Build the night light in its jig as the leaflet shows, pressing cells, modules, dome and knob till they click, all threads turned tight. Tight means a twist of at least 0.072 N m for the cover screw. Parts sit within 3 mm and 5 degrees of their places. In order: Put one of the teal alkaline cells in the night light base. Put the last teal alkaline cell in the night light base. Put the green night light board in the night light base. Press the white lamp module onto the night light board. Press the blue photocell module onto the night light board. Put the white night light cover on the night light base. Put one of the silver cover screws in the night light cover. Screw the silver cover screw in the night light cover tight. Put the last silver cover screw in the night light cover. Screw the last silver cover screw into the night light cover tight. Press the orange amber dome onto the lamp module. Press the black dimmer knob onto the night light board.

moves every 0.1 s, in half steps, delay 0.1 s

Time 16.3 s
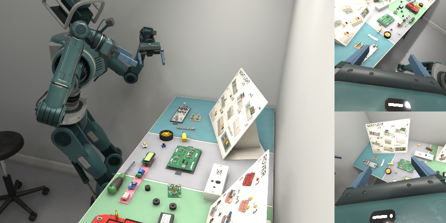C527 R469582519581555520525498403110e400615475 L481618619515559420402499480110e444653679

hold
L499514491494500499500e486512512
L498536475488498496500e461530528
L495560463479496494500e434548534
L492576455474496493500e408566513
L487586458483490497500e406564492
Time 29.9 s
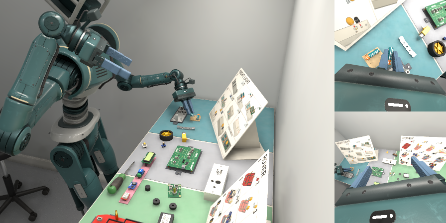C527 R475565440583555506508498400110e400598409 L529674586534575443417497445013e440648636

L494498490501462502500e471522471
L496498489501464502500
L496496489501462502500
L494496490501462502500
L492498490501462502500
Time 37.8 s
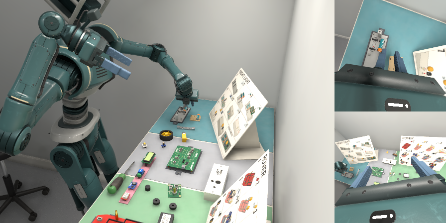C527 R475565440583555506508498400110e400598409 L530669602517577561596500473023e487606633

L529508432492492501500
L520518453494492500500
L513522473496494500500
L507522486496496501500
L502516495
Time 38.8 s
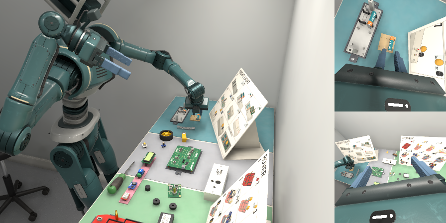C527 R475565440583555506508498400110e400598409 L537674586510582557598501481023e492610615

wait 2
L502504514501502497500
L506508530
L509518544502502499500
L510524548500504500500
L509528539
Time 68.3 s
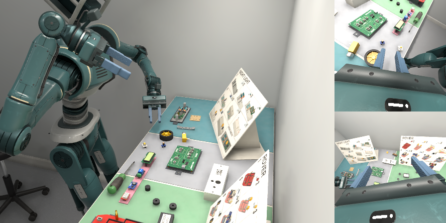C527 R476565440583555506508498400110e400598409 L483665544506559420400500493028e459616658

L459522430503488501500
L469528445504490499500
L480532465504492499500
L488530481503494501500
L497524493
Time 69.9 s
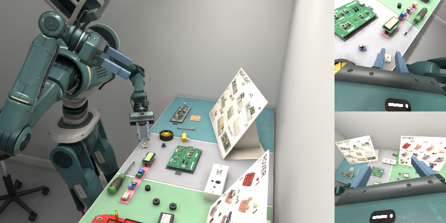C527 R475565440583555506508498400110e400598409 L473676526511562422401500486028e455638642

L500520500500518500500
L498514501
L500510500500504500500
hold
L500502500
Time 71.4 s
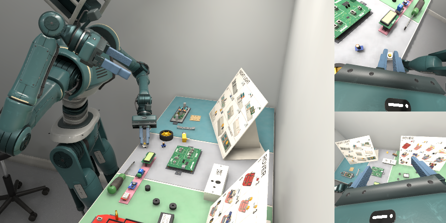C527 R475565440583555506508498400110e400598409 L473681526503562422400500496015e462634642

hold
L500494500
L500482500
L501464502500502500500
L502450506500506500500
L509438518500512500500
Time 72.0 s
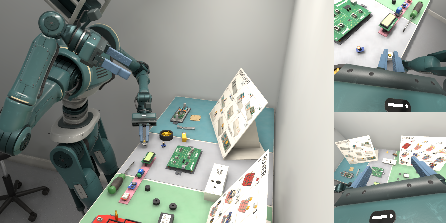C527 R475565440583555506508498400110e400598409 L473677526503562422400500496014e463632643

L520432535500516500500
L531438556500518500500
L542446573500518500500
L551454585500518500500
L555464590500520500500
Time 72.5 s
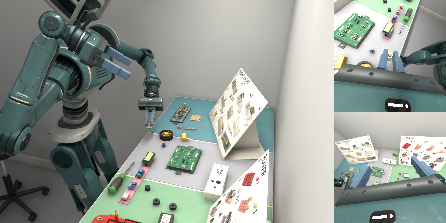C527 R476565440583555506508499400110e400598409 L480661537493562422400501510014e468615653

L556474592498520501500
L557482594498518501500
L557488594498518501500
L557494594500520500500
L560502595500520500500
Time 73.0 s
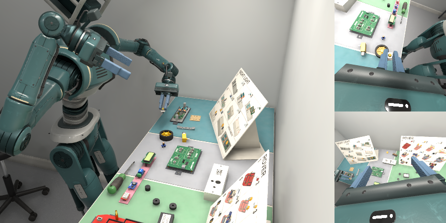C527 R475565440583555506508499400110e400598409 L495654563480562424404500526014e461605662

L560510595500518500500
L557520594500518500500e517498489
L556530592502518499500
L550540581502518499500
L539552564502518499500
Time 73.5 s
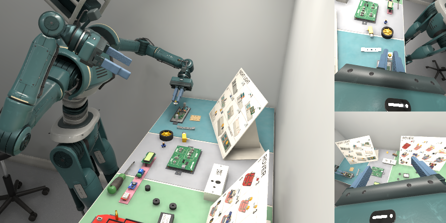C527 R475565440583555506508498400110e400598409 L510658588467562429409500542014e464605660

L526556543502518499500
L511554522502514499500
L502544506502510499500
L500530500
L499516498
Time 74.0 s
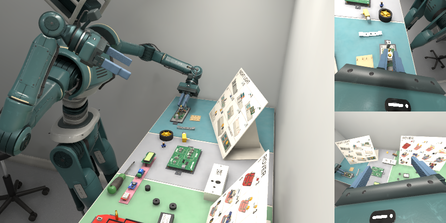C527 R476565440583555506508499400110e400598409 L516670599457562434416500554014e471610652

L499508498
L500504500
hold
hold
hold
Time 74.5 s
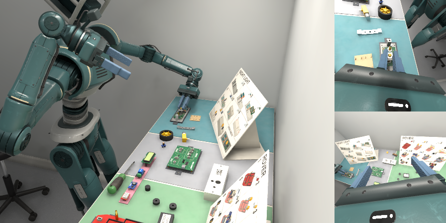C527 R475565440583555506508498400110e400598409 L516673598457562434416500555014e472611651

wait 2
L500502500
L501506502499498498500
L501508504
L501508502
L500510500
L499508498
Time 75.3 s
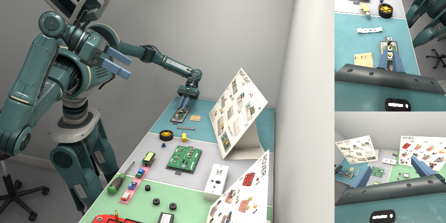C527 R475565440583555506508498400110e400598409 L516674599458562434416501554014e471612651

L499506498
L500506500
hold
hold
L500508500
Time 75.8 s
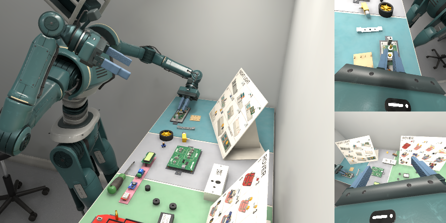C527 R475565440583555506508499400110e400598409 L516675599458562434416501554014e472613650

L498512501
L498514501502500499500
L498520501504500500500
L498524501
L497526503
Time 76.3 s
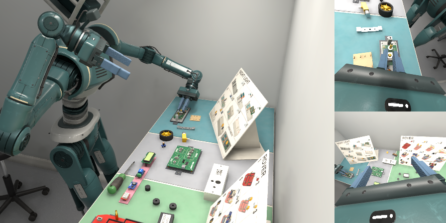C527 R475565440583555506508499400110e400598409 L516676599458562434416501554015e472613650

L497530503506500500500
L497534503
L497528503506500500500
L495532504
L495536504508498499500
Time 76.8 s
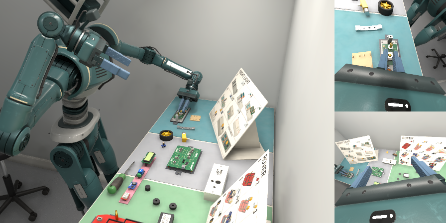C527 R475565440583555506508499400110e400598409 L516677599458562434416501554015e472614649

L503502501500500500500
hold
hold
hold
hold
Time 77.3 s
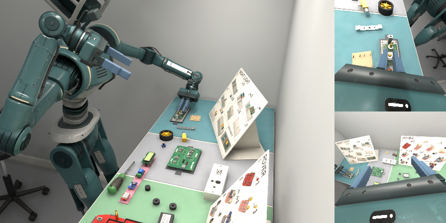C527 R475565440583555506508498400110e400598409 L516677599458562434416501554015e472614649

hold
L502502499500500500510
L502502499500500500507
hold
hold
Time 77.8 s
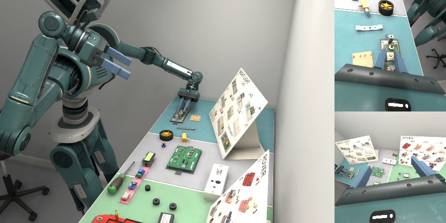C527 R475565440583555506508499400110e400598409 L516678599457562434416501554022e472614649

L501500502
L501486502
L499472496500498500500
L493458477500490500500
L486454454500480500500
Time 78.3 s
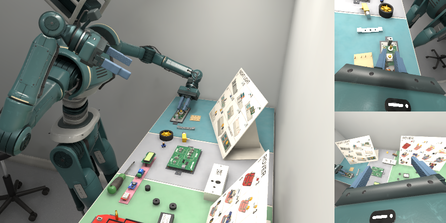C527 R476565440583555506508498400110e400598409 L516674598458562433415500553022e472613650

L476458430500472500500
L468468409500466500500
L466476399499462503500
L467484397499460503500
L465492396500460500500
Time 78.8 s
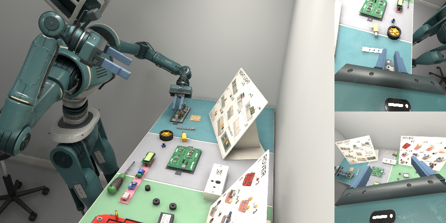C527 R475565440583555506508499400110e400598409 L509665576479562425404500527022e463609659

L465496396500460500500e499496503
L468500403498464501500e513500490
L471502412500468500500
L472506421500470500500
L475506428498472501500
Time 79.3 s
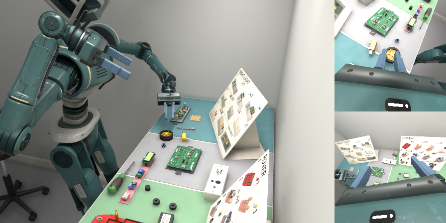C527 R476565440583555506508498400110e400598409 L501664551505563422400500494022e464609658

L475510432498474501500e506556465
L476514434500472500500e487586458
L480522435500466500500e471606445
L488524442500464500500e464600441
L493528462500468500500e461580451
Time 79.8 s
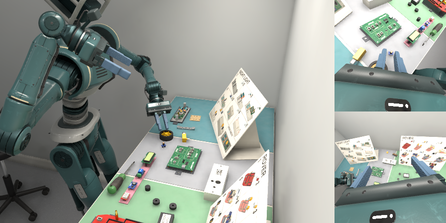C527 R475565440583555506508498400110e400598409 L495668532525562426405500468022e464626648

L499528481499476498500e466552468
L500524494e480526487
L499516498
L500510500
hold
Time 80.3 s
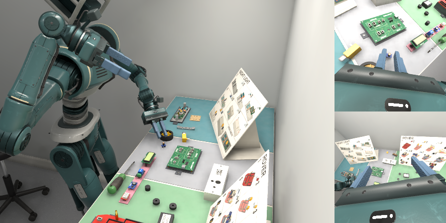C527 R476565440583555506508498400110e400598409 L494674528536562430411500455022e458638640

hold
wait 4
L505508491
L508518482
L506524483501500502500
L503526490
